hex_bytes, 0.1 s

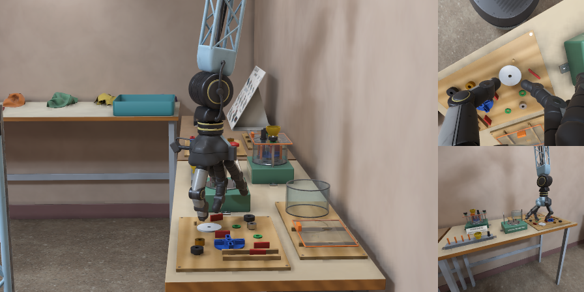R -20 432 1400, -1 100 0, 46 0 89, 41, tips 0 -33 176, 30 124 157, 0 31 178, -30 124 157. Camera 484, 0 20 98, 100 0 0

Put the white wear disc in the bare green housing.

7FF7FF866800800800BB6800800800800800800800800800800800800
